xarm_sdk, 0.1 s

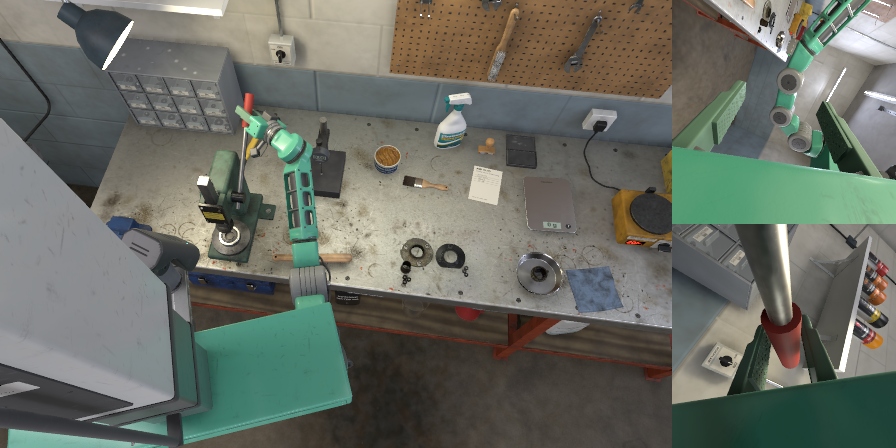R 819 -180 392, 85 52 -10, -32 66 68, 34. L 382 83 335, -13 -96 -24, 6 -25 97, 90. Base. Camera -192 -256 1553, 44 -9 -90, -22 -97 -2
right.set_servo_cartesian([819.3, -180.2, 391.8, 98.2, 46.4, 127.3])
right.set_gripper_position(278)
left.set_servo_cartesian([382.0, 83.4, 335.3, 104.2, 5.4, -6.2])
left.set_gripper_position(734)
base.move(0.0, 0.0, 0.0)

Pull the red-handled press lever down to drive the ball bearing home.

right.set_servo_cartesian([796.0, -197.3, 388.9, 98.9, 46.5, 127.8])
right.set_gripper_position(605)
left.set_servo_cartesian([380.8, 82.7, 334.8, 104.1, 5.4, -6.2])
base.move(0.1, -0.1, 0.0)
